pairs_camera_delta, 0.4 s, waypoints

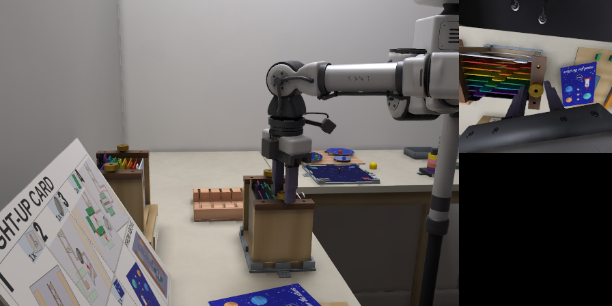R 108 79 902, 0 97 25, 41 23 -88, 35. Base. Camera 454, 1 -97 -24

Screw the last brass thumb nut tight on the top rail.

position x=+0 y=-1 z=-1 rotation rx=+0.2 ry=-50.3 rz=-13.0 grip=-1 | base forward=+0 left=+0 turn_left=+0.0
